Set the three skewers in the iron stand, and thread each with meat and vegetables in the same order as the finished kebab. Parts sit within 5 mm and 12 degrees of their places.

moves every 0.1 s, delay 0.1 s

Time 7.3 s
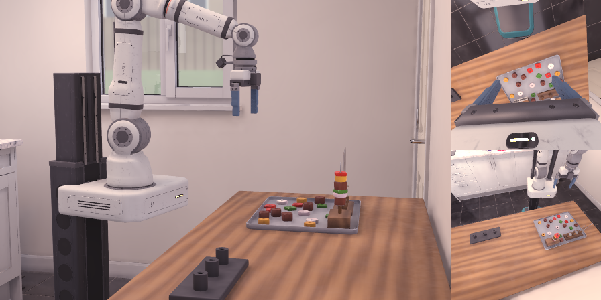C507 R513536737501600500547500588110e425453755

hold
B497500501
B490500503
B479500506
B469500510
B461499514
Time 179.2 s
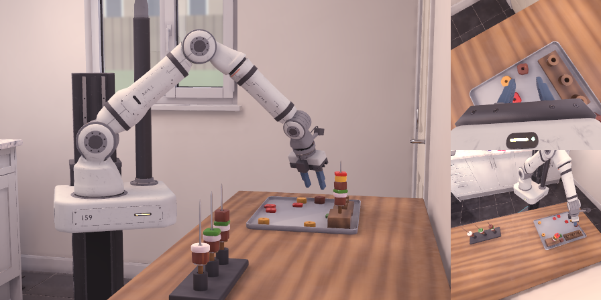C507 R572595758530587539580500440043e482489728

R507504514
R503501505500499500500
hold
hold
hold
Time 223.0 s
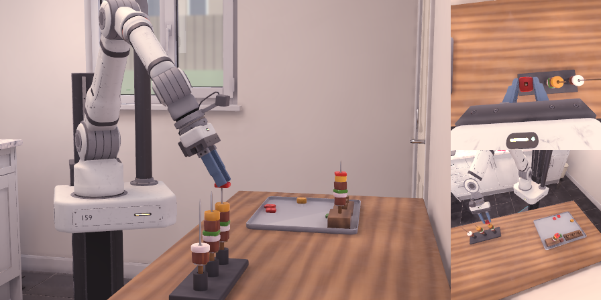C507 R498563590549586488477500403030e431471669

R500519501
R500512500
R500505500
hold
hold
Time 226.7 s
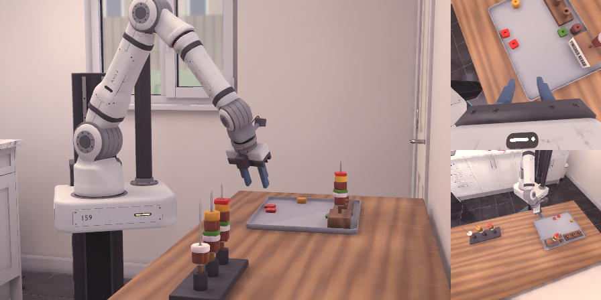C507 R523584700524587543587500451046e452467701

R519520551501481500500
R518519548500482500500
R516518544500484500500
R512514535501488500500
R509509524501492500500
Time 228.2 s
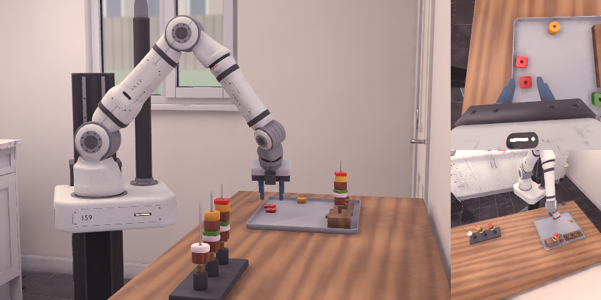C507 R533601732507587549599500487042e471479710

R500519502500500500497
R500513501
R500506500500500500497
hold
R500500500500500500497
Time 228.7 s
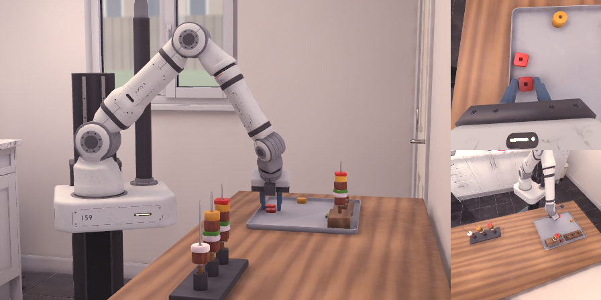C507 R533607732507587549599500487036e475482710

hold
R500500500500500500497
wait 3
R500500500500500500497
R500500500500500500496
R500500500500500500509
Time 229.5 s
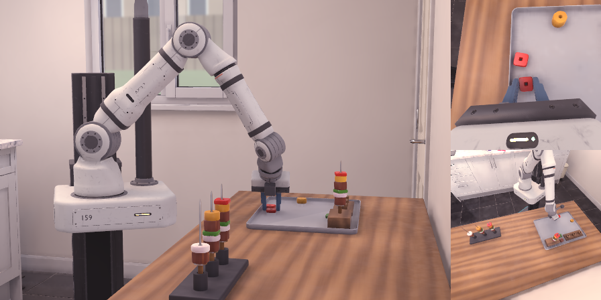C507 R533607732507587550599500487030e475482710

R500500500500500500509
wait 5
R500492500
R500482499
R498469495500501500500
R495462489500503500500
R490463474500508500500
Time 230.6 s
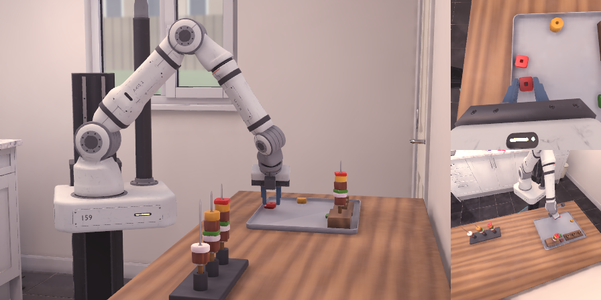C507 R533598731507587549599500486030e468476710

R485468461500512500500
R481474452500514500500
R480479450500515501500
R480482449500516501500
R480483448500516500500
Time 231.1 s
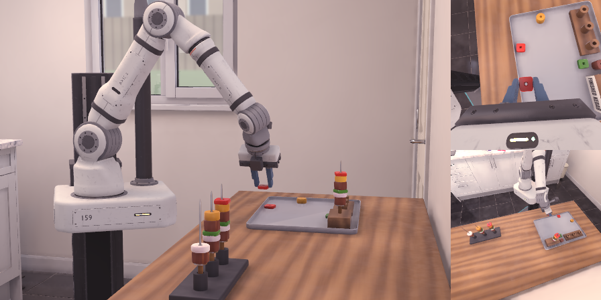C507 R524584710518587547593500464030e451466702

R480482448500516500500
R479482448500516500500
R480482448499516501500
R480482447499516501500
R480482447500517500500
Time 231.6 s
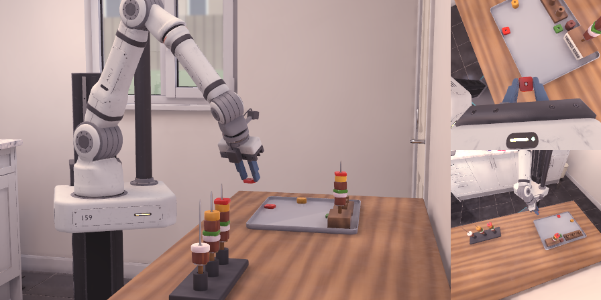C507 R514575683531587540579500439030e438462697

R480483447500517500500
R480483447499516500500
R480484447499516501500
R481484446500517500500
R482485445500517500500
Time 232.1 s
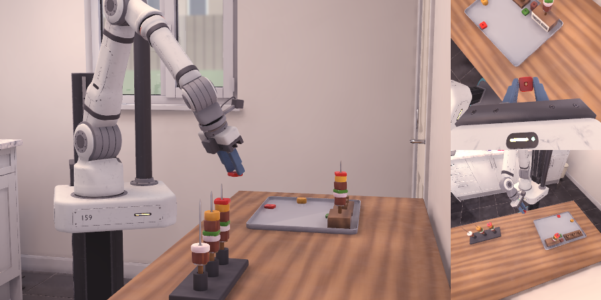C507 R503566655541587529558500418030e429460692

R483486444500516500500
R483488444499516501500
R483489443499517501500
R484490443499517500500
R485491443500517500500
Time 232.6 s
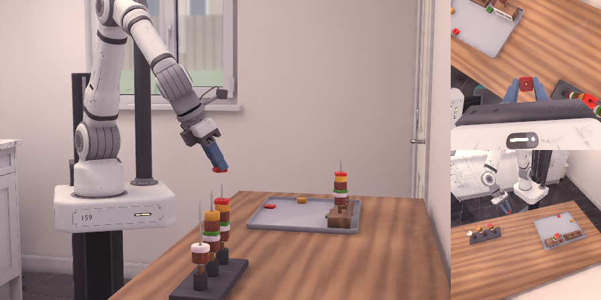C507 R495559626547587516531500405030e425462684

R485492442500517500500
R486493441499517500500
R487495441499517500500
R489497441499517500500
R490498441500517500500
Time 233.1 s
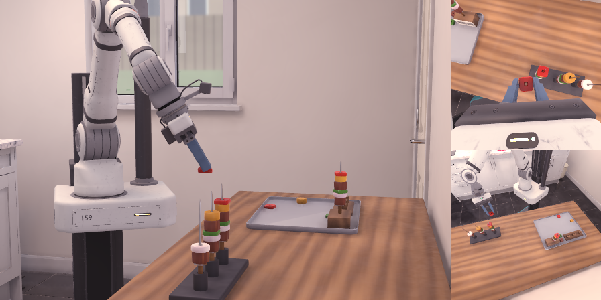C507 R487555596550587501502500400030e425468671

R492500446500516500500
R493501454499514500500
R496501466499510500500
R498500478499506500500
R499501489
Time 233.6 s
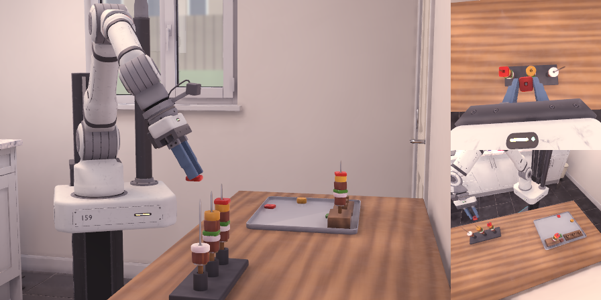C507 R484555573549587490479501402030e426475660

R500501497500501500500
R500500500
hold
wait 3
R505499500
R511499499
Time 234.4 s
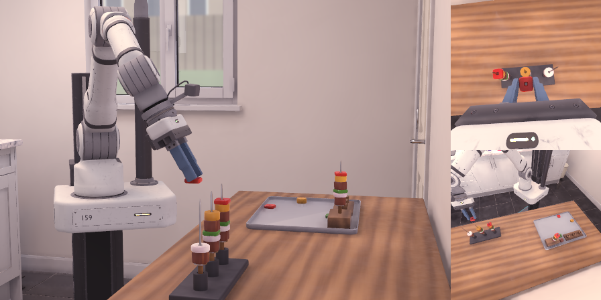C507 R484556571549587489477500403030e426476660

R518499497
R521500496
R517504497
R512509499
R506511499499500500500
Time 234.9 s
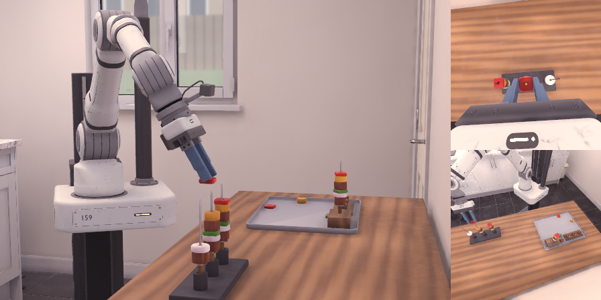C507 R492556569549587489477501403030e430479657

R502512500
R500513500
R499515500
R499520500
R499522501
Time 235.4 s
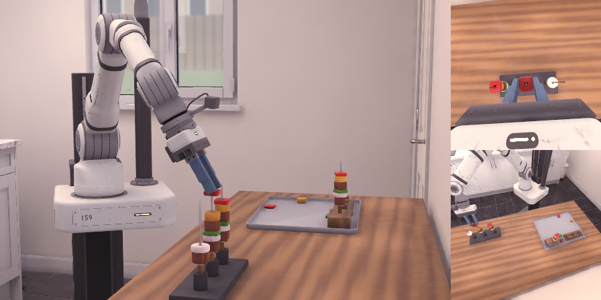C507 R493564569549587488477500403030e431481655

R500519501
R500513500
R500506500
hold
hold
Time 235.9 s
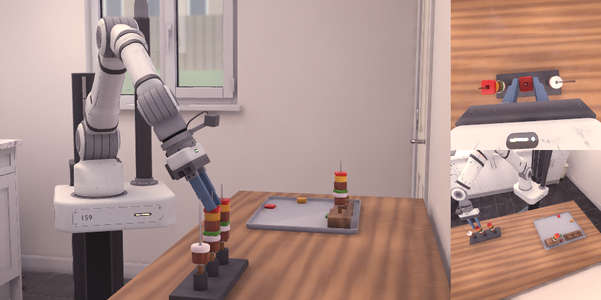C507 R493570569549586488477500403030e432483654

hold
R500501500501500500516
hold
hold
hold
hold
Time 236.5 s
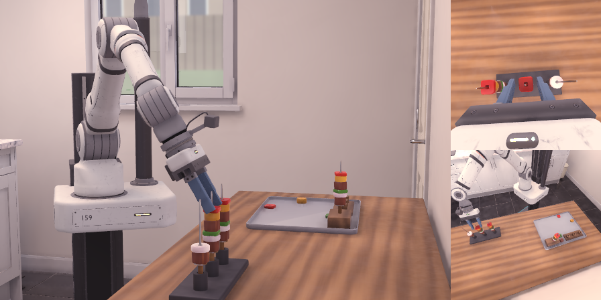C507 R493571569549587489477500403046e432483654

hold
R496497501
R490494503
R480489506
R471484510500499501500
R471482521500495504500
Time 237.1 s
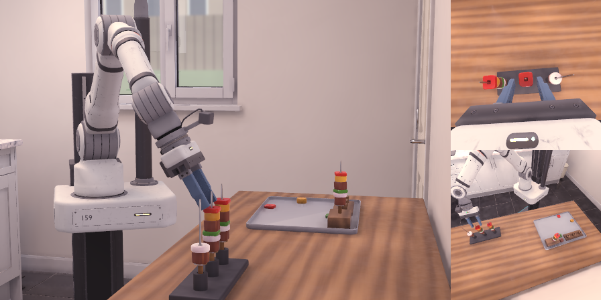C507 R488568571549587489477500403046e428479657

R479483538501489509500
R492486551502483514500
R501490557502480516500
R508494558501475516500
R512496558499469514500
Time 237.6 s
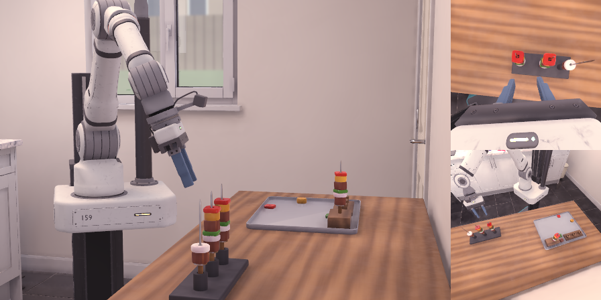C507 R481561592532595500502499400046e428469671

R516499556498461511500
R518501554498455508500
R519503550498452506500
R520504547497451504500
R520504544498451503500
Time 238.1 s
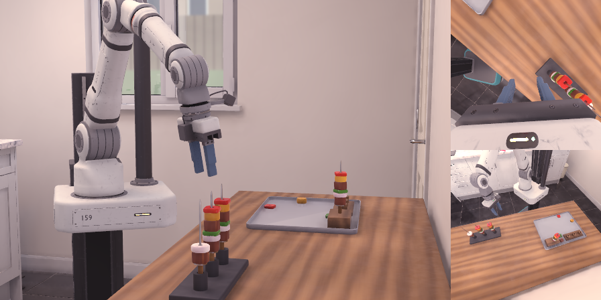C507 R489561620511599511569500428046e433465682

R519505541498451502500
R519506538499451501500
R518506536499451500500
R518506534500451499500
R519507533500451499500
